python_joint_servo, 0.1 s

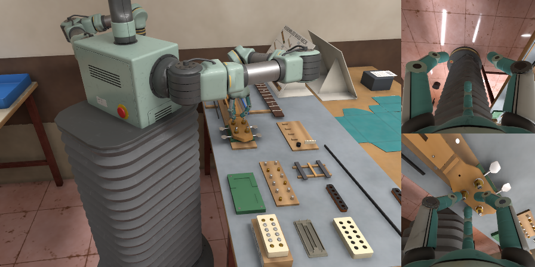R joints 91 36 -101 120 -124 97 -10, 416 -141 88, 0 0 -100, -43 -90 0, 27, tips 0 -22 147, 18 11 147, -19 11 146. L joints 87 74 -76 122 -128 123 -4, 380 373 188, 0 -1 -100, 98 -18 0, 80, tips 0 48 147, 42 -24 146, -41 -24 146. Torso joints 371. Base. Camera -516 -736 709, 64 54 -55, 64 -77 -2
right.servo_j([1.588, 0.636, -1.767, 2.091, -2.167, 1.686, -0.176])
right.gripper.move(0.027)
right.move_thumb(0.000, -0.022, 0.147)
right.move_index(0.018, 0.011, 0.147)
right.move_middle(-0.019, 0.011, 0.146)
left.servo_j([1.524, 1.285, -1.331, 2.128, -2.225, 2.151, -0.076])
left.gripper.move(0.080)
left.move_thumb(0.000, 0.048, 0.147)
left.move_index(0.042, -0.024, 0.146)
left.move_middle(-0.041, -0.024, 0.146)
torso.move(0.371)
base.move(0.000, 0.000, 0.000)

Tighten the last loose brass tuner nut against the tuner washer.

right.servo_j([1.637, 0.612, -1.852, 2.104, -2.128, 1.597, -0.655])
right.gripper.move(0.028)
right.move_middle(-0.019, 0.011, 0.147)
left.move_middle(-0.042, -0.024, 0.146)
